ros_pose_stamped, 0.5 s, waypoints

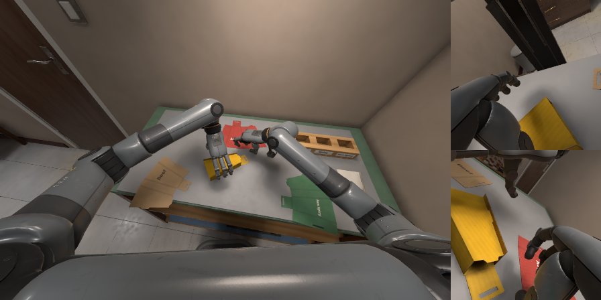R 548 -114 55, 10 15 -98, 54 82 18, 28, tips 17 15 108, 27 77 109, 6 44 75, -13 40 66. L 467 26 81, 4 2 -100, 94 33 4, 96, tips 22 34 109, 32 -130 107, 6 -131 107, -20 -131 104. Base. Camera 123 -3 631, 59 -2 -81, -4 -100 0
right_pose: {position: {x: 0.5484, y: -0.1140, z: 0.0545}, orientation: {x: 0.288, y: 0.953, z: 0.086, w: 0.028}}
right_gripper: {position: 0.0284}
right_thumb: {thumb_x: 0.0170, thumb_y: 0.0155, thumb_z: 0.1076}
right_index: {index_x: 0.0268, index_y: 0.0772, index_z: 0.1085}
right_middle: {middle_x: 0.0056, middle_y: 0.0435, middle_z: 0.0746}
right_ring: {ring_x: -0.0131, ring_y: 0.0404, ring_z: 0.0665}
left_pose: {position: {x: 0.4668, y: 0.0263, z: 0.0814}, orientation: {x: 0.578, y: 0.816, z: 0.019, w: 0.008}}
left_gripper: {position: 0.0960}
left_thumb: {thumb_x: 0.0217, thumb_y: 0.0343, thumb_z: 0.1090}
left_index: {index_x: 0.0318, index_y: -0.1299, index_z: 0.1066}
left_middle: {middle_x: 0.0056, middle_y: -0.1311, middle_z: 0.1074}
left_ring: {ring_x: -0.0205, ring_y: -0.1306, ring_z: 0.1037}
base: {forward: 0.0000, left: 0.0000, turn_left: 0.000}

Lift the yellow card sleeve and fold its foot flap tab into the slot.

right_thumb: {thumb_x: 0.0177, thumb_y: 0.0152, thumb_z: 0.1077}
right_index: {index_x: 0.0267, index_y: 0.0773, index_z: 0.1085}
right_middle: {middle_x: 0.0056, middle_y: 0.0437, middle_z: 0.0744}
right_ring: {ring_x: -0.0133, ring_y: 0.0402, ring_z: 0.0657}
left_pose: {position: {x: 0.4642, y: 0.0276, z: 0.0567}, orientation: {x: 0.581, y: 0.813, z: 0.019, w: 0.009}}
left_thumb: {thumb_x: 0.0173, thumb_y: 0.0198, thumb_z: 0.1183}
left_index: {index_x: 0.0303, index_y: -0.1128, index_z: 0.1195}
left_middle: {middle_x: 0.0056, middle_y: -0.1146, middle_z: 0.1206}
left_ring: {ring_x: -0.0191, ring_y: -0.1141, ring_z: 0.1171}
